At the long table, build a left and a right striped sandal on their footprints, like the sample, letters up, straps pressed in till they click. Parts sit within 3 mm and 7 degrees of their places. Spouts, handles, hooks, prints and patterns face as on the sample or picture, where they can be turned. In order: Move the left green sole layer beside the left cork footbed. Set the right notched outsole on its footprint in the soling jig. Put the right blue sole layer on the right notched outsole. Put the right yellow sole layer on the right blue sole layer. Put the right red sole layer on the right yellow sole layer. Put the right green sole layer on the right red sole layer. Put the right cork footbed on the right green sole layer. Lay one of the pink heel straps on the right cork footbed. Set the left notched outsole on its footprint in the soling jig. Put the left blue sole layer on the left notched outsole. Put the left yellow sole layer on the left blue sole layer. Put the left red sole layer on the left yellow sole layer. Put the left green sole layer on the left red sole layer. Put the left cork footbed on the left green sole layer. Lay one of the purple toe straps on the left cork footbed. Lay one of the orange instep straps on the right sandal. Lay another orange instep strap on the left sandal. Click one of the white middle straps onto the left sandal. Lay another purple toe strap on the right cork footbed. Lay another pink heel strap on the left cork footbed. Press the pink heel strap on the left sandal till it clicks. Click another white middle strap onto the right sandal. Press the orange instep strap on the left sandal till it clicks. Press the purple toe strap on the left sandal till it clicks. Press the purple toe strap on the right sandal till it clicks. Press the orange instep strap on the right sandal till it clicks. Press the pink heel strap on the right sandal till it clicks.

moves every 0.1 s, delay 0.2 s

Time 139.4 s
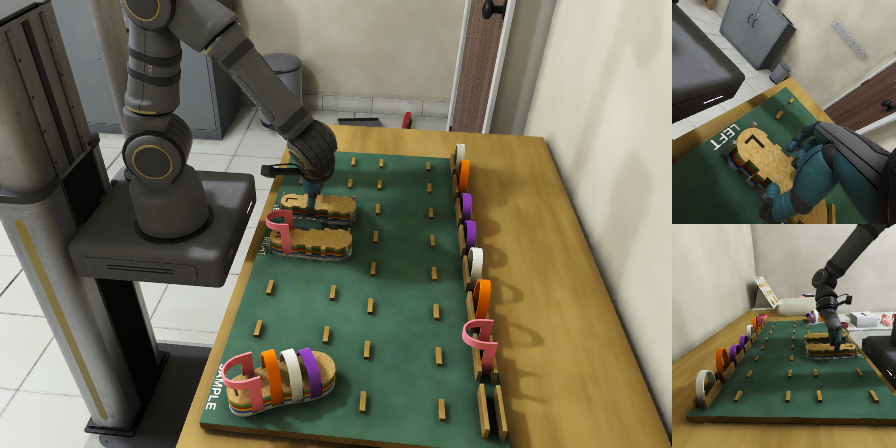C538 R489653464497600501509500600030t513510591i513569592m505537562e436554453

R500488499
hold
hold
R501498500
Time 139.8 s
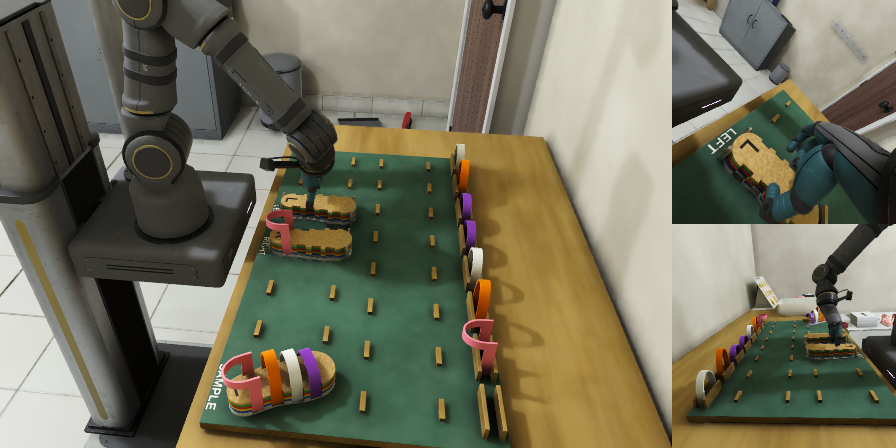C538 R489649464497600501509500600030t513510591i513569592m505537562e433553452

hold
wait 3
Rt501499503i500503504m500500504
Rt501494509i501509510m499501517
Rt500487512i502516512m498519535
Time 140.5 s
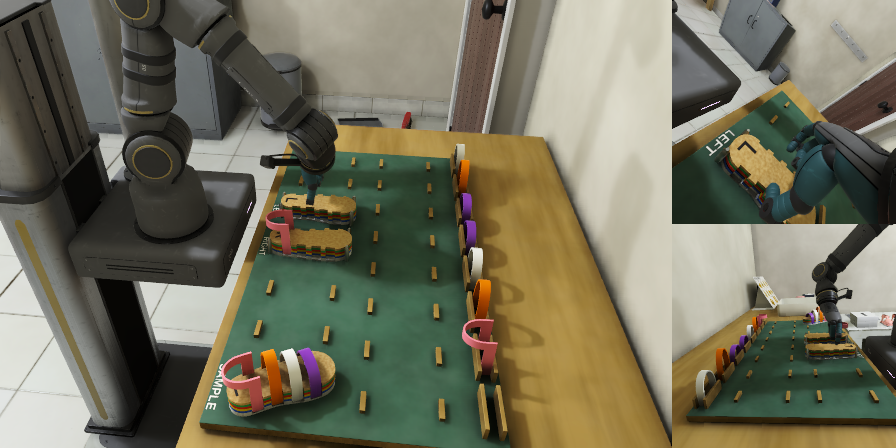C538 R490648464497600501509500600030t513510591i513569592m505537562e432553452

Rt499483509i503514508m498546537
Rt500487504i504510503m499546525
Rt500492500m500535508
Rm500517500
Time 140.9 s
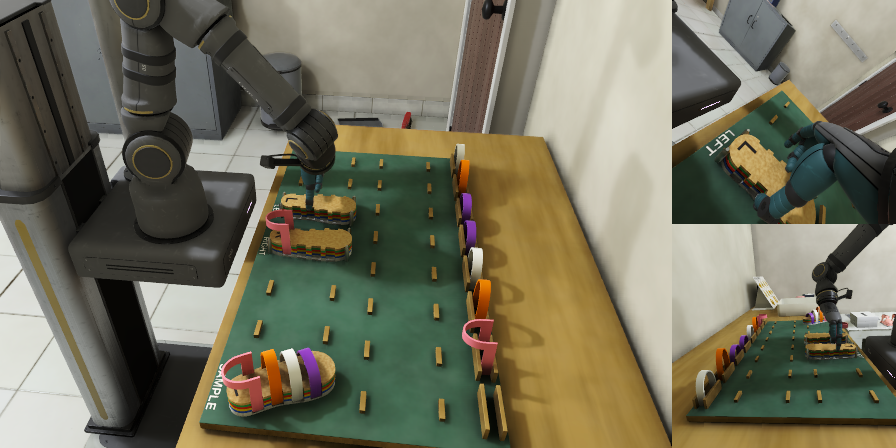C538 R489648464497600501509500600059t513497603i515585604m504553597e432553452

hold
hold
R504497499t500509501i500493501m500495500
R510495499500500499500t500510501i500492501m500489500
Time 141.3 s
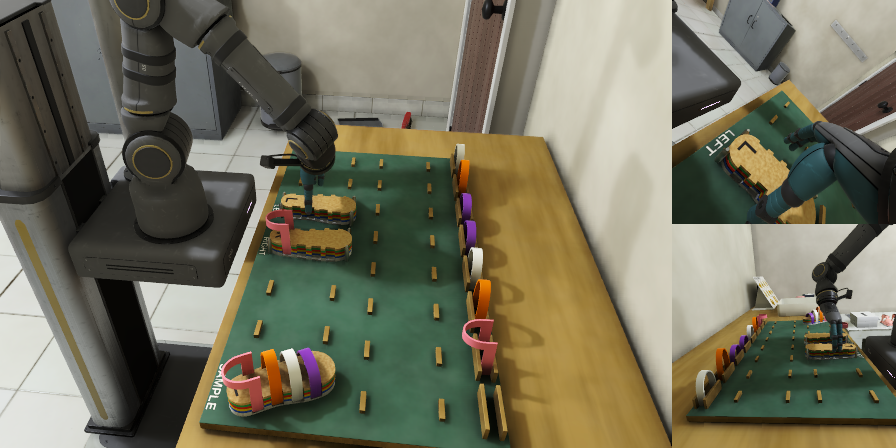C538 R489648464497600501509500600081t513490603i517589604m503589605e432553452

R521493499500500498500t500509501i500493501m500489500
R534493499500500496500t499505500i500495500m500495500
R548493499500500495500t500505500i500498500m501500500
R559493499499500493500t500508500i500495500m500499500
